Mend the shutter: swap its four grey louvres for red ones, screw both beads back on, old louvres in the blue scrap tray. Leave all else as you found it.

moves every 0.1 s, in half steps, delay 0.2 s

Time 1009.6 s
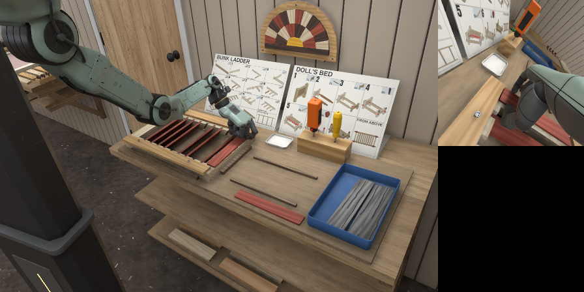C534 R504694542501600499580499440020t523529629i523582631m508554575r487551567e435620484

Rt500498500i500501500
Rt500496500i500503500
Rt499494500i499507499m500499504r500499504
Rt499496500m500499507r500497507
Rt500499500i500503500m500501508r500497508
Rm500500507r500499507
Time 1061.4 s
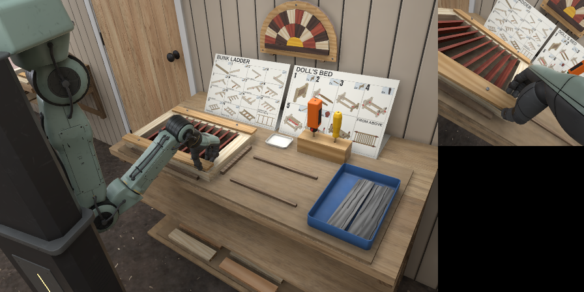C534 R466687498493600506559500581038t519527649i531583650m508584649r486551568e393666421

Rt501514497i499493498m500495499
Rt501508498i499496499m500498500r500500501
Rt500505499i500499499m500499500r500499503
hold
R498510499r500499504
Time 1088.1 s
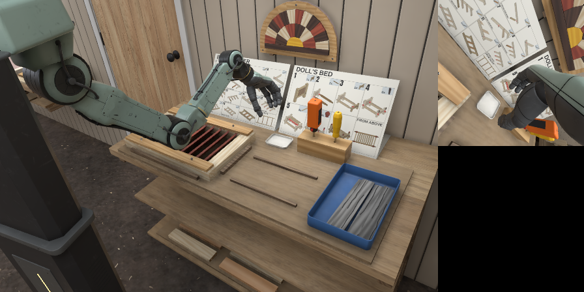C534 R533664545530590467559510580076t520509649i527604650m505605650r484603645e448639478

R592508459471496472500t500501500i500499500m500498500
R586508463472494475500t500498500
R569512471478496480500
R548516479485496485500
R524512489
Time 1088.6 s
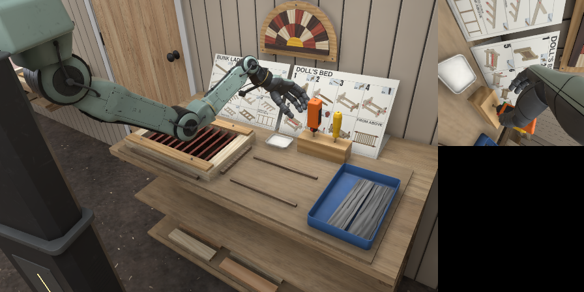C534 R560664533551567445560518578069t520513649i527601650m505601650r484603645e456633480

hold
R500502500501500498500
hold
hold
R508510491
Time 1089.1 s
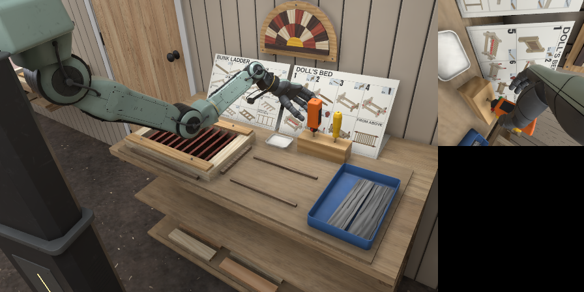C534 R567666530556559442560519577071t520511649i527601650m505601650r484603645e458632480

R515520480500502500500
R519524476
R520520478
R517520481
R514518482
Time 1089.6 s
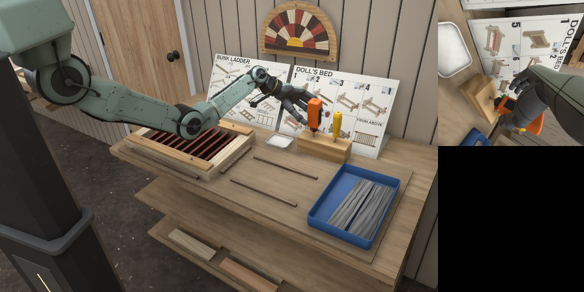C534 R570669527555559441561519577071t520511649i527601650m505601650r484603645e459632478

R509510489
hold
R500500500
Rt500502500i500498500m500498500r500498500
Rt500505500i500495500m500495500r500495500
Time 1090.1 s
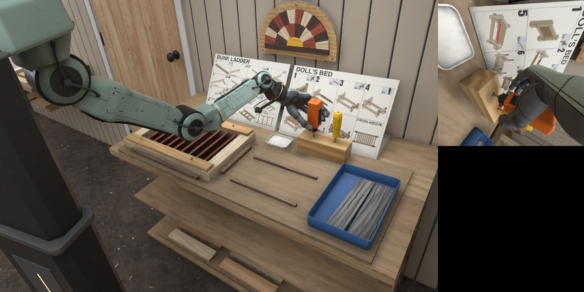C534 R573673523555559441561519577071t520511649i527601650m505601650r484603645e460632477

Rt500508500i500491500m500492500r500492500
Rt500510500i500490500m500490500r500490500
Rt500511500i500489500m500489500r500489500
Rt500510500i500501500m500495500r500490500
Rt500497500m500495500r500495500
Rt500505499i500494499m500499499r500496500
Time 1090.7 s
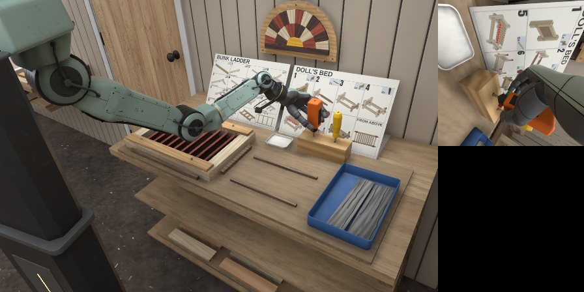C534 R573673523555559441561519577053t520520649i527593650m505591650r484593646e460632477

Rt502519496i500481497m500494498
Rt503537489i500476495m501491497
Rt504538488i500478495m501491498
Rt504536488i499478494m500488497
Rt503533489i499478495m500488497r500496500
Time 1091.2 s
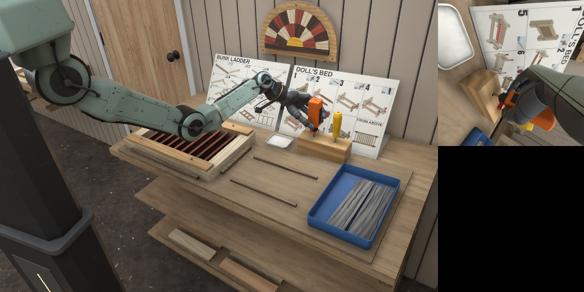C534 R573673523555559441561519577037t520528648i527586649m505584649r484584645e460632477

Rt502529491i499480495m500489497
Rt502524494i500484497m501492498
Rt501516496i500490498m500495499
Rt500506499i500496500m500498500r500501500
Rt500501500i500500499m499500500
Rt500500499i500501500m500501500r500502500
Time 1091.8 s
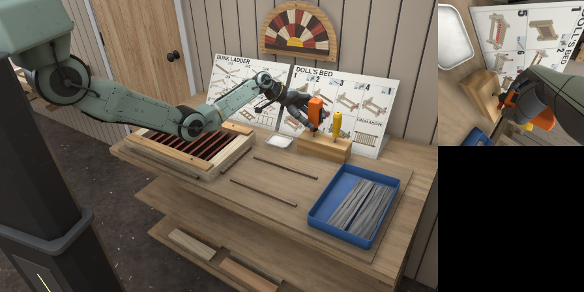C534 R573673523556559441561519577037t520528648i527585650m505583650r484580646e460632477

Rt500500499r500502500
Ri500501500m500501500r500502500
Rt500499500i500503500m500503500r500504500
Rt500496501i500505500m500506500r500507500
Rt500495501r500508500
Rt500497501i500501500
R497498501i501500500m500502500r500503500
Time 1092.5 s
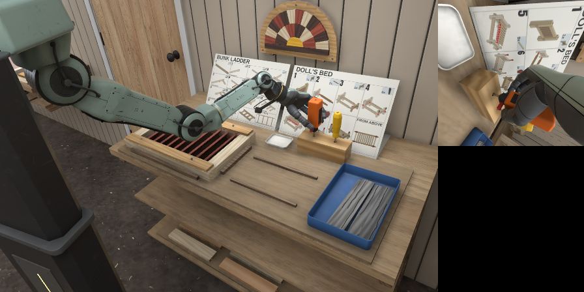C534 R573673523555559441561519577045t519524648i527590650m505587650r484586646e460632477

R487486514t500496500i500504500m500505500r500505500
R476472526t500495500i500505500m500506500r500506500
R472460529505502504500
R477454523513504510500
R492448508524504519500
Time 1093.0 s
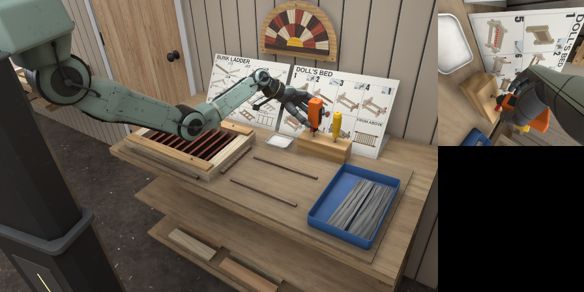C534 R571670526556559442561519577057t519518649i527595650m505594650r484595646e459632478

R508446491532504527500
R517446481535504530500
R516450479536504533500
R518450479537506531500
R518452479537506531500
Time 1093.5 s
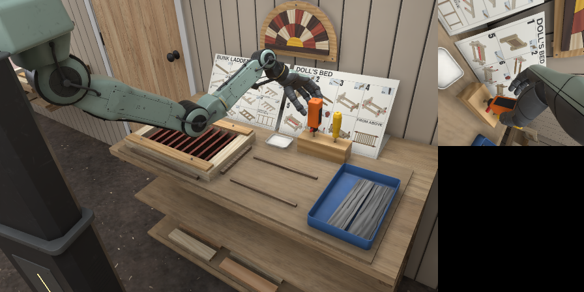C534 R568658528543578454560514579061t519516649i527596650m505596650r484597646e465628476

R517452477537506531500
R517454477537504531500
R516458479533504529500
R514464482528504525500
R508478491518504514500
